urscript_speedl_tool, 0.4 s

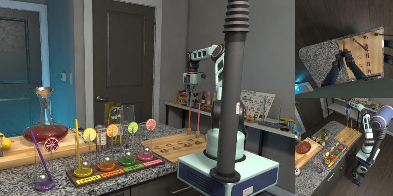R 270 268 1494, -1 100 0, 56 0 -83, 7. Base. Camera 1397, 0 16 99, 100 -2 0

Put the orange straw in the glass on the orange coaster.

speedl(in_tool([0.000, 0.000, -0.045, 0.00, 0.00, 0.00]), a=5)
rq_move(255)
set_base([0.000, 0.000, 0.000])
